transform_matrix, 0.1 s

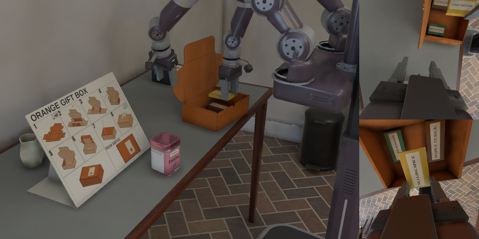R 382 9 896, 0 0 -100, -3 -100 0, 55. L 534 215 990, 10 -35 -93, -99 5 -12, 57. Base. Camera -436 1489 1579, 53 -74 -43, -81 -58 0
right matrix: 1.000 -0.031 0.000 0.382 -0.031 -1.000 0.004 0.009 0.000 -0.004 -1.000 0.896; gripper: 0.055
left matrix: -0.090 -0.991 0.099 0.534 -0.936 0.050 -0.350 0.215 0.342 -0.124 -0.932 0.990; gripper: 0.057
base: 0.000 0.000 0.000

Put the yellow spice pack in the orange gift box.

right matrix: 1.000 -0.031 0.000 0.383 -0.031 -1.000 0.004 0.008 0.000 -0.004 -1.000 0.889; gripper: 0.051
left matrix: -0.090 -0.991 0.099 0.534 -0.936 0.050 -0.350 0.216 0.342 -0.124 -0.932 0.990
